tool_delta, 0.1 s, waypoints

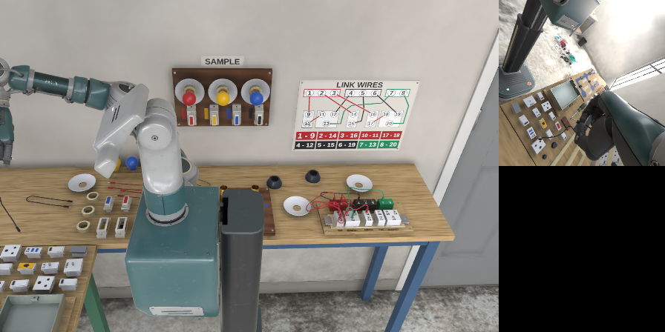R -596 708 877, -21 97 -9, 40 0 -92, 0, tips 18 38 106, 19 52 108, 7 45 62, -10 43 55, -22 42 51. Base. Camera 1916, 2 63 78, 100 -3 0

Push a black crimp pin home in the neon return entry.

R473557503496496482500t502515492i503487490m500500500r501500500l501500500 B499500499
